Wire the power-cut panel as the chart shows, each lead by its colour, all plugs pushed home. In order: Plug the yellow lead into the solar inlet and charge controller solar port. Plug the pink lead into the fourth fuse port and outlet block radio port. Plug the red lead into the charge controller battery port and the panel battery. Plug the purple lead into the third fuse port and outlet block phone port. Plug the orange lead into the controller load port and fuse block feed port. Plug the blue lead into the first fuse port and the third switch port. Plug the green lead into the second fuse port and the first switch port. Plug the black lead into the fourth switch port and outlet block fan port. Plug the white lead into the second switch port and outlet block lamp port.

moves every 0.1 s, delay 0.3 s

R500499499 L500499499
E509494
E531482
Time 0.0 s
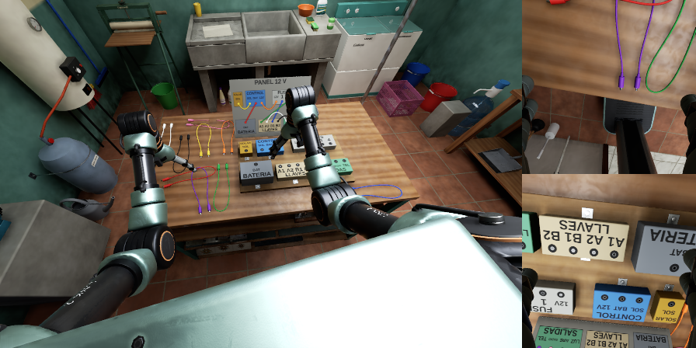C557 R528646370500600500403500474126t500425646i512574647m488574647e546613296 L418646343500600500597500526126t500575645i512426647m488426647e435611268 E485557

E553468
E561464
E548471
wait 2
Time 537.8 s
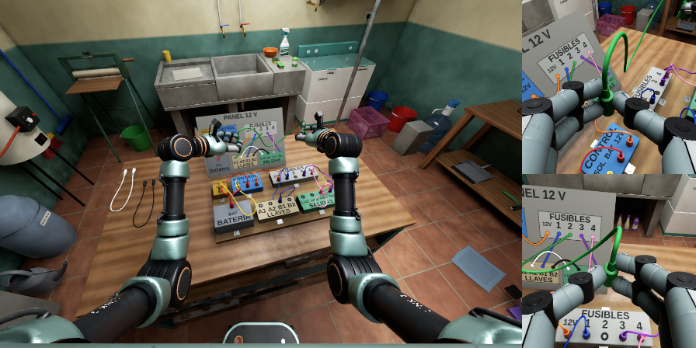C548 R540606395479544587595489529004t500490644i512511646m488509646e551620274 L478606382559543568572510431005t500510645i512489646m488488647e444621273 E500548

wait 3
R500501499 L500500499
R500512500 L500507500
R501526502 L501516501
R501540503 L501525501
R501547502 L501529501
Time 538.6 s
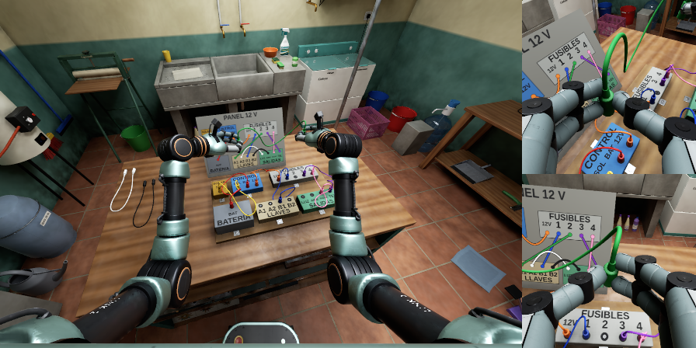C548 R540606395479544587595489529004t500490644i512511646m488509646e551620274 L478606382559543568572510431005t500510645i512489646m488488647e444621273 E500548

R501553500 L500532501
R502552499501500500500 L500531500
R502553497 L499532499
R502549496500501500500 L499530498
R502539496 L499524498
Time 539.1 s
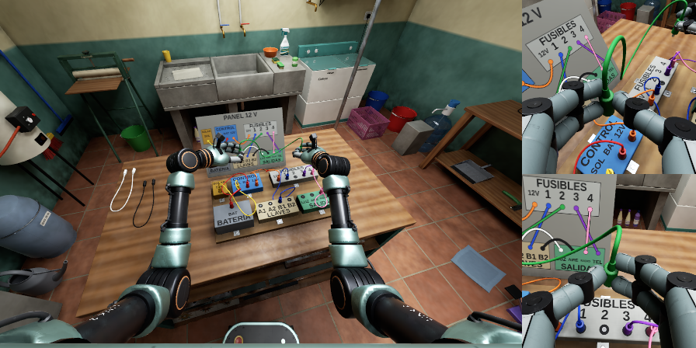C548 R540633396479544587595489529004t500490644i512511646m488509646e553624267 L479623383559543568572510431005t500510645i512489646m488488647e443624268 E500548

R502527496500501500500 L499517498500499501500
R501513497 L499507498
hold
R500498499
L500499499
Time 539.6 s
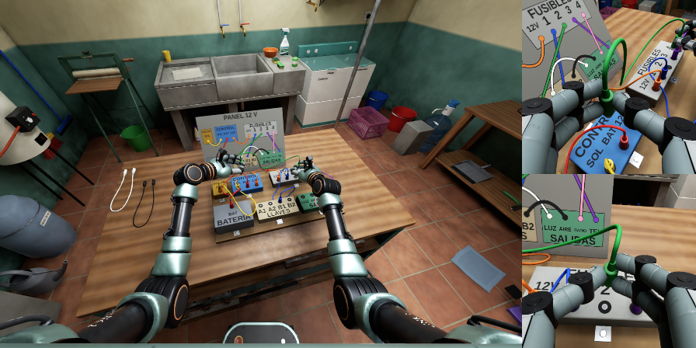C548 R541652395480544588596489527004t500490644i512511646m488509646e554625264 L478634383558543569572511432005t500510645i512489646m488488647e443625264 E500548

hold
hold
R501499500
L500499499
hold
hold
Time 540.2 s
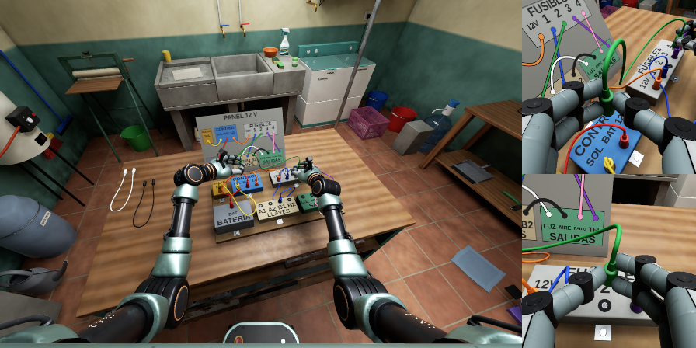C548 R542652395480544588596489527004t500490644i512511646m488509646e554625264 L478634383558544569572511432005t500510645i512489646m488488647e443625264 E500548

hold
R499504499498500499500
R498510499495499498500
R498516498494499497500
R498519498494499497500
R498516498495499498500
R499510498
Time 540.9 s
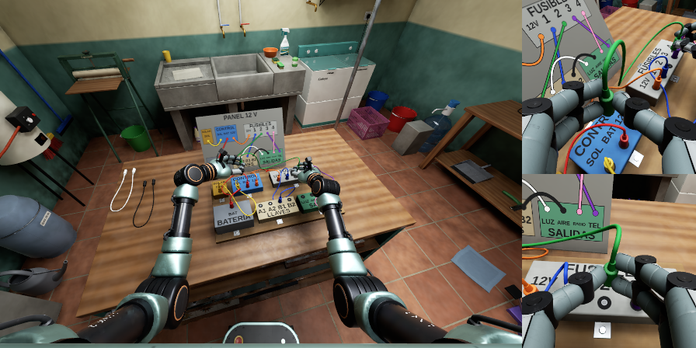C548 R541655396480548585595489529004t500490644i512511646m488509646e554625266 L478634383558543569573511432005t500510645i512489646m488488647e443625265 E500548

R500505498499500499500
hold
hold
hold
R500500499
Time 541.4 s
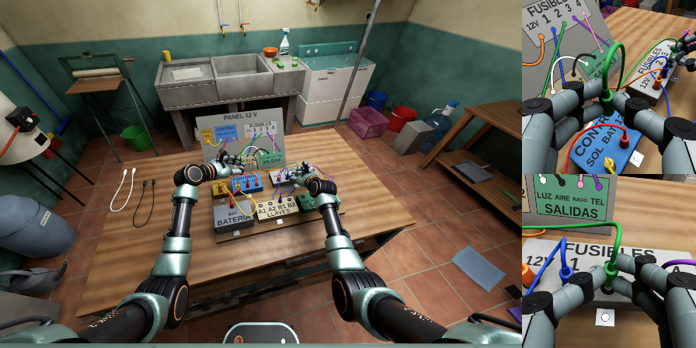C548 R541662395481553582595487530004t500490644i512511646m488509646e553624267 L478634383558544569573511432005t500510645i512489646m488488647e443625264 E500548

R500503499
R500505499
R500505499
R500505498
R500507498
R500509498
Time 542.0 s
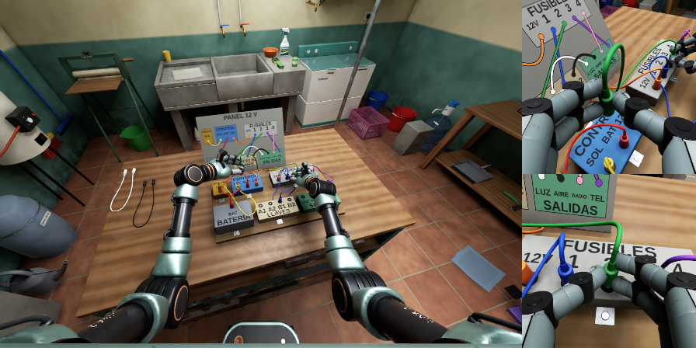C548 R541663395481553582594487530004t500490644i512511646m488509646e553624267 L478634383558544569572511432005t500510645i512489646m488488647e443625264 E500548

R500510498
R500511498
R500513498
R500515497
R500515497
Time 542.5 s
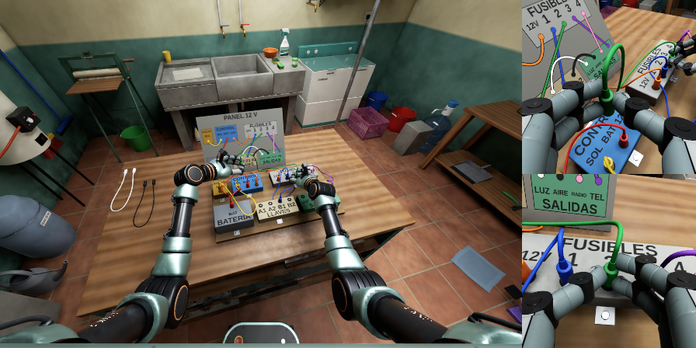C548 R541665396481552583595487530003t500490644i512512646m488509646e554624268 L478634383558543569572511432005t500510645i512489646m488488647e443625265 E500548

hold
hold
R500505498499500500500i500486494
R500500499500500500500t500509496i500492497m500493497
R500499499t500497500i500502500m500504500
R500499499t500489501i500508500m500510501
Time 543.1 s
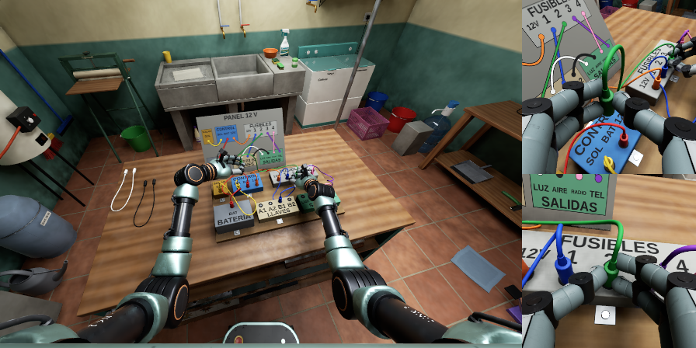C548 R541666396481552583595487530003t500490644i512512646m488509646e554624269 L478634384558543569573511432005t500510645i512489646m488488647e443625266 E500548

Rt500488501i500508500m500511501
R500497497t500489501i500508500m500510501
R503488487t500496501i500504501m500504501
R505477477i500501500m500501500
R506463471t500501500
